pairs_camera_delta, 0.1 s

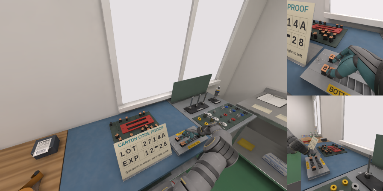R 296 322 768, -51 85 10, -47 -38 80, 15, tips 13 20 105, 13 59 106, 5 37 54. Base. Head -26 31. Camera 743, 0 -85 -52

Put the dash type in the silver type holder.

position x=-34 y=-36 z=+13 rotation rx=+1.0 ry=+1.6 rz=-1.1 grip=+2 thumb thumb_x=+0 thumb_y=-2 thumb_z=+0 index index_x=+0 index_y=+1 index_z=+0 middle middle_x=+0 middle_y=+0 middle_z=+6 | base forward=+0 left=+0 turn_left=+0.0
